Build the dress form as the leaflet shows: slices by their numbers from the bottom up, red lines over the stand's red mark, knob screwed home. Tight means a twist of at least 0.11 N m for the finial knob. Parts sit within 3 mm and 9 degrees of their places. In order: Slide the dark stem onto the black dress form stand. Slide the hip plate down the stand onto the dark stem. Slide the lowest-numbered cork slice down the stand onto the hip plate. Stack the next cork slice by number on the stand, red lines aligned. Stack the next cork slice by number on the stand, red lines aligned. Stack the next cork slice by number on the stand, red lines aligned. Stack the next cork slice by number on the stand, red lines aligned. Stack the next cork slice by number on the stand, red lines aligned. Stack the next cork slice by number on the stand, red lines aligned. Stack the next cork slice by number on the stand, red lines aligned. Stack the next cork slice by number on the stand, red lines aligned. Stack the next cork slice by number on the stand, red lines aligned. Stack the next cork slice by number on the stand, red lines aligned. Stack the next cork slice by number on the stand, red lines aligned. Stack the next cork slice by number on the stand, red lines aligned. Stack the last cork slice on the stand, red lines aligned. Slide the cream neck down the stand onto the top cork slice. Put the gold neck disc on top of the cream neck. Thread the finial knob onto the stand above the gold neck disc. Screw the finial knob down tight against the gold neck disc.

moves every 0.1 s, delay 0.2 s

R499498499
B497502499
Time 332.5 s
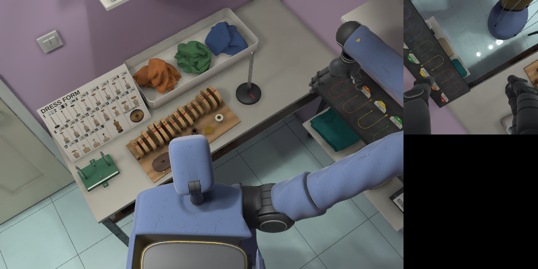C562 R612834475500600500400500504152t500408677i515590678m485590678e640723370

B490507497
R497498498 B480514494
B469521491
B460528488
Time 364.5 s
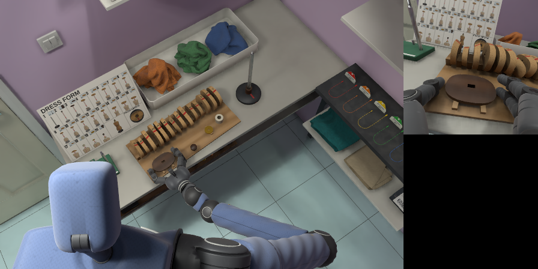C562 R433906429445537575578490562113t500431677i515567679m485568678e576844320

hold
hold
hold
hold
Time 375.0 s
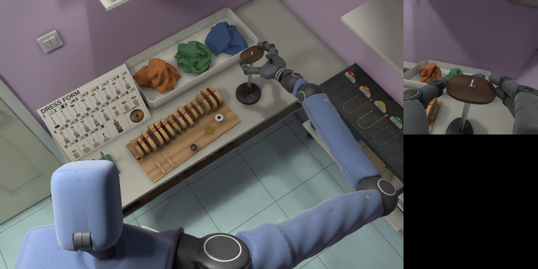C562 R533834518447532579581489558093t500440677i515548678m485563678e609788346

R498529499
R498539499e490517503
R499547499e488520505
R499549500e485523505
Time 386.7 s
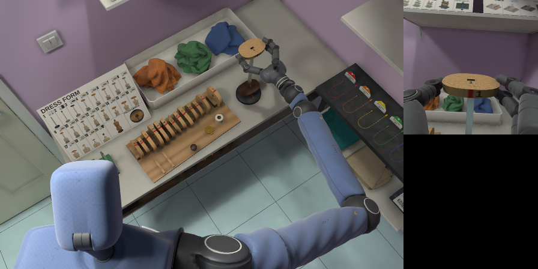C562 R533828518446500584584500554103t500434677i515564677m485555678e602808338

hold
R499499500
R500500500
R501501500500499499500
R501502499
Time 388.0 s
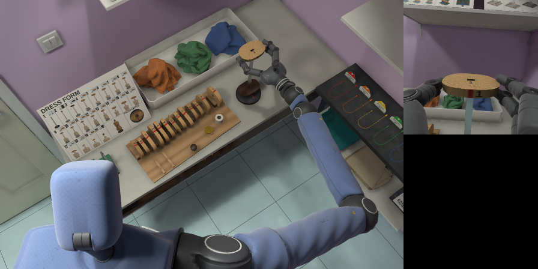C562 R534833518445500583583500555103t500434677i515564677m485555678e601810339

R498504499
R498503499
R498503500
R498503500
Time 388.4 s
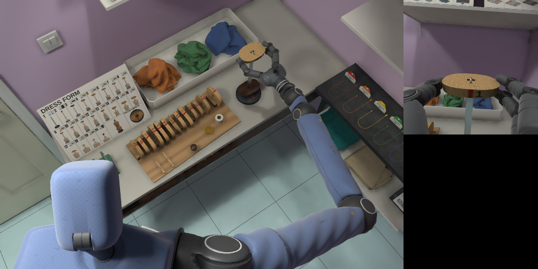C562 R534835518445500583583500555103t500434677i515564677m485555678e600811339

R498502499
R499500499
hold
hold
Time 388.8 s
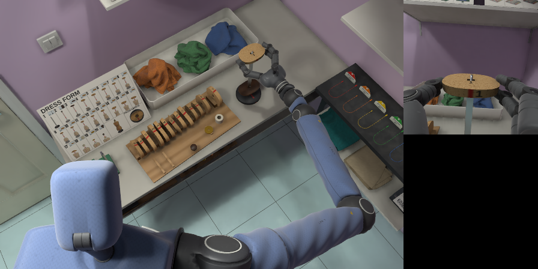C562 R534837519445500584584500555103t500434677i515564677m485554678e599811339

R499505499
R499515499
R498531499e490511505
R498542499
R499551499
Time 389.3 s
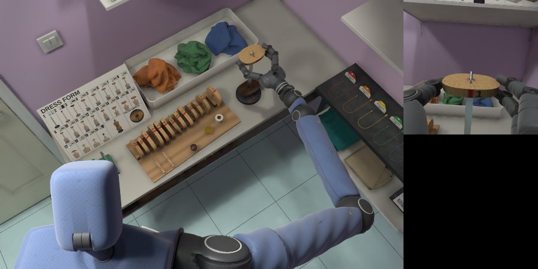C562 R534840519445500583583500555103t500434677i515564677m485554678e598813339

R498553499
R499553499e478520511
R498553499e477518513
R499553499
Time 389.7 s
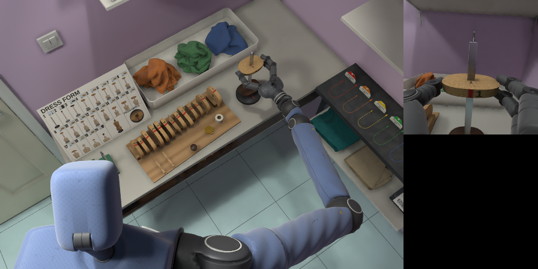C562 R534860519445500583583500555103t500434677i515564677m485554678e592820341

R498551499
R499542499
R498531499
R499519499
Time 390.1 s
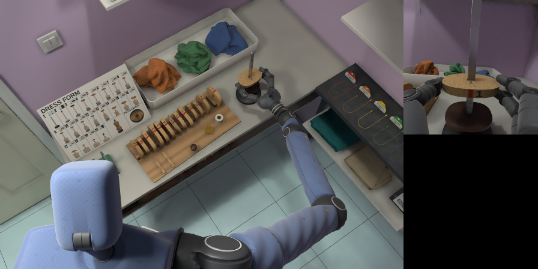C562 R534885519445500583583500555103t500434677i515564677m485554678e579830346

R499508499
R499502499
hold
hold
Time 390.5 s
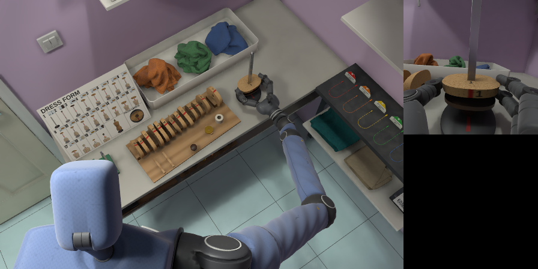C562 R534892519445500583583500555103t500434677i515564677m485554678e576832348

hold
R499498499t500503500i500495500m500499500
R500498497t500499500i500500501m500499500
R501499496t500499500i500502500m500502500
R501499496t500497500i500503500m500503500
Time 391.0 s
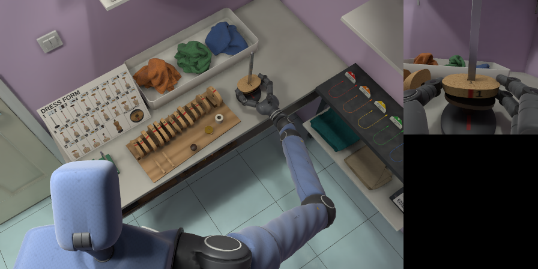C562 R534893519445500584584500555103t500434677i515564677m485554678e576832348

R501498496t500496500i500503500m500505500
R501498496t500493500i500507500m500514500
R504496492t500488500i500514500m500524499
R506493486t500487500i500513500m500524499
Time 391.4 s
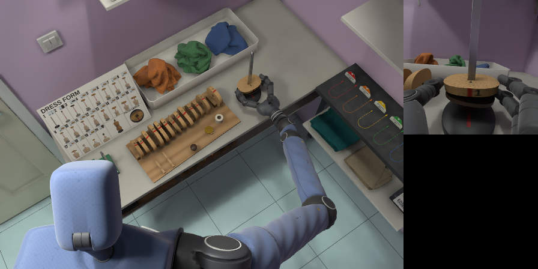C562 R535893517445500584584500555111t500430677i515568678m485558678e577832346

R508487475500498498500m500514500e523489481
R506481467499496495500
R496476462498492490500
R479475462497488485500m500499500
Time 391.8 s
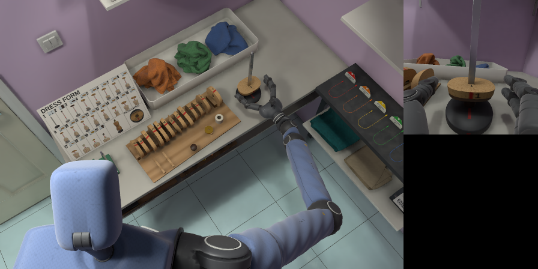C562 R538890510444502583583498556144t500416677i515582678m485583678e587828338

R462477466496484480500t500501500
R449480470495481477500e531450512
R441483473494479475500e523450524
R438485474494479474500e515454531
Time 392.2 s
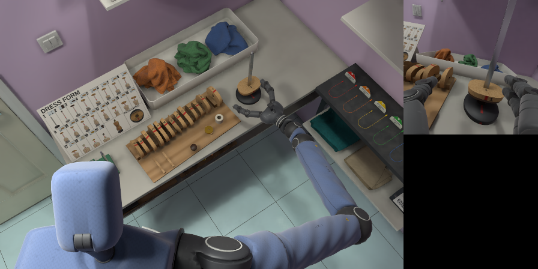C562 R528881495434519572570483569144t500416677i515582678m485582678e602810334

R436487476494479473500e506459539
R434488478494479473500e497464547
R433489481493479473500e487468556
R431490483493479474500e477471565
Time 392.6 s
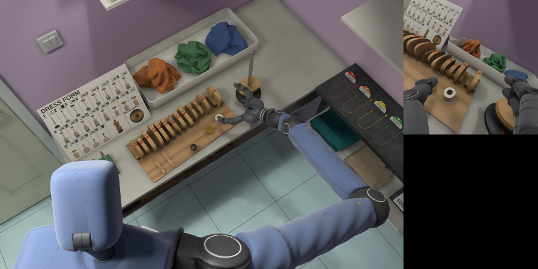C562 R506878485429545554545469584143t500417677i515582678m485582678e606798343

R431491485493479473500e466471573
R431492485493479473500e455470579
R436492487494481474500e447471578
R442493488494483475500e441472574
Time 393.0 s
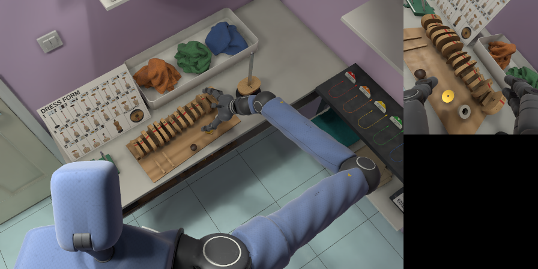C562 R479876476438572532507465593143t500417677i515582678m485582678e598786366

R446494488495484477500e436472569
R449495489495485479500e432475563
R451497489495486480500e428477557
R451500489496487481500e425480551
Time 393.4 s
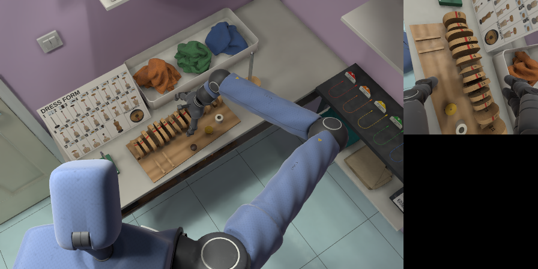C562 R456874470460591514474474593143t500417677i515582678m485582678e575776394

R451503489496487482500e421483545
R452507488496488483500e419486539
R457510488497490485500e422482533
R464514490498492488500e430475527
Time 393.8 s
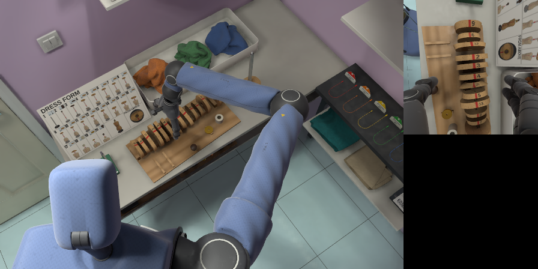C562 R435876463485599503449490585143t500417677i515582678m485582678e538766417

R477512493499495492500e450476518
R489508496500497496500e473485509
R497503499e490495503
R499501499500500500500
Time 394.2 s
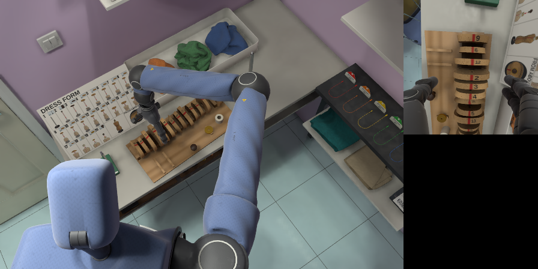C562 R423882460500600500440500580143t500417677i515582678m485582678e518758424

hold
R499499499
hold
hold
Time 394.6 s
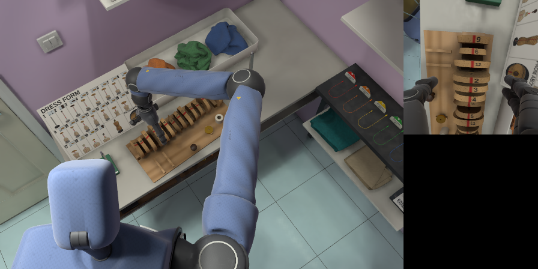C562 R423883459500600500440500580143t500417677i515582678m485582678e517758424

R499507500499500502500t500506500i500492500m500493500
R500517500498500504500t500511500i500487500m500488500
R500529499498499503500t500510500i500487500m500488500
R499533499498499502500t500507500i500487501m500489500
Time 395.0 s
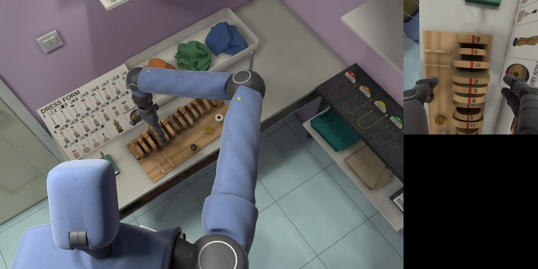C562 R423886460497600498440500580130t500423677i515575678m485575678e518760423

R498528499499500501500t500505500i500487501m500488500e494518497
R499519499t500505499i500488500m500488500e497511498
R499508499t500506500i500496500m500490500
Rt500498500i500501500m500499500
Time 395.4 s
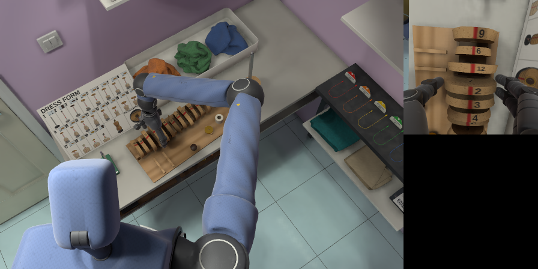C562 R423897460496600496439500580109t500430677i515561679m485563678e517767422

Rt500501501i500499500m500498500
Rt500504501i500497500m500496500
Ri500497500
Rt500509500i500493500m500492500
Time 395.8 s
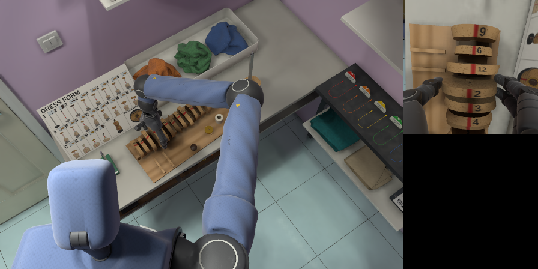C562 R423898460495600497440500580107t500431677i515559678m485561678e517768422

Ri500492500
Rm500492500
Ri500494500
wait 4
R499497499
R500492499
R500480500
R499467500
R500453500501501502500e514475502
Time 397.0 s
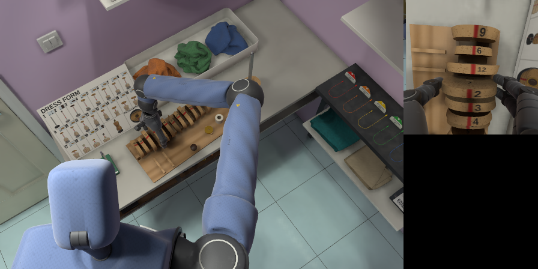C562 R423897460495600497439500580105t500431676i515558678m485561678e517768422

R503444500501503504500e525472499
R509439504501507509500e544474492
R516441507502511514500e560479484
R526448512503514518500e572486475
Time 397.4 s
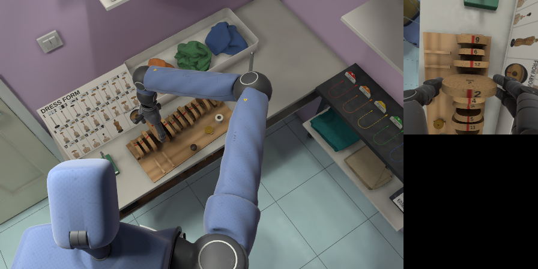C562 R424880460492600499441497581105t500431676i515558678m485561678e524758423

R531457514503515519500e575497467
R535464516503515520500e574507461
R538469519503514520500e571513456
R542472521503514520500e567517452
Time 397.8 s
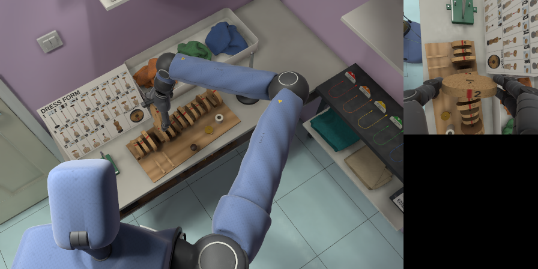C562 R433858465471596506459482589105t500431676i515558678m485561678e552751414

R545472523504516521500e564520447
R548471523505517522500
R551470525505517523500
R553469526505517523500
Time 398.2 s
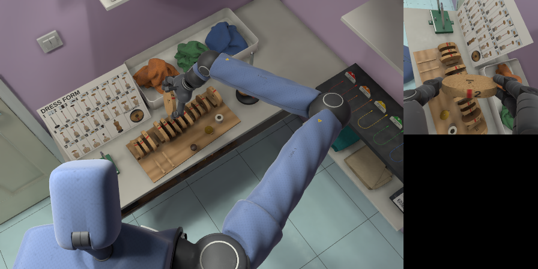C562 R449846475448584518485471595105t500431676i515558678m485561678e580756396

R555470527505517522500e541521444
R556473527505516521500e533518450
R558476527505515520500e527517454
R559480526504514518500
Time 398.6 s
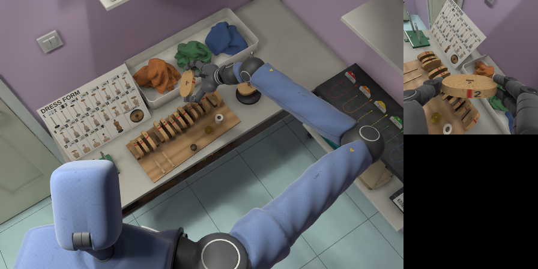C562 R473831488431561539521466592105t500431676i515557678m485561678e603765370

R561482526504514517500
R561483526504513517500
R561485525505514518500e510519471
R559489525505515518500e506521475
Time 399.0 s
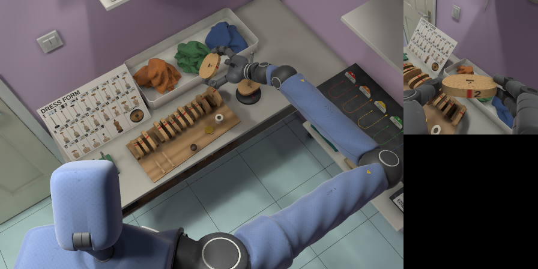C562 R494823499427544553544470585105t500431676i515557678m485561678e610770358

R556499524505516520500e501530477
R551509522505518522500
R542519517505518522500
R532523513506517520500
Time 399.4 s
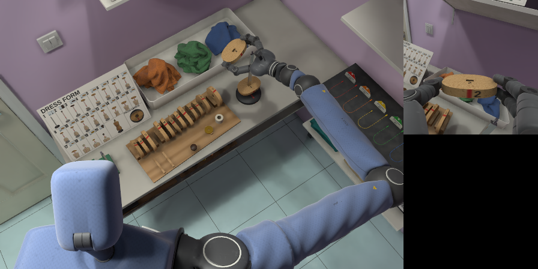C562 R521818512432520570568483571105t500431676i515557678m485561678e612781346

R520522507505513514500
R510516503503508508500
R503506501
hold
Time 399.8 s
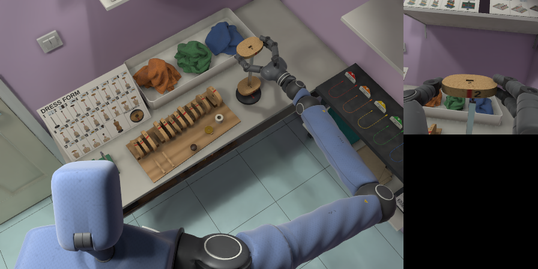C562 R534826518444502583583498556105t500431676i515557678m485561678e608796341

hold
hold
hold
hold
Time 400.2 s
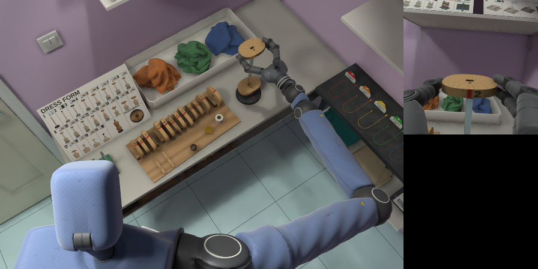C562 R534827518446500584584499554105t500431676i515557678m485561678e607797341

R499499499
R499501499500500501500
R500502500
R500503500501500501500
R500503500
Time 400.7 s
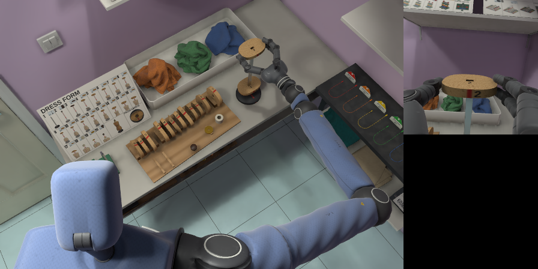C562 R534828518446500584584500554105t500431676i515557678m485561678e607798341

R498504499
R498503499
R498503499
R499503499
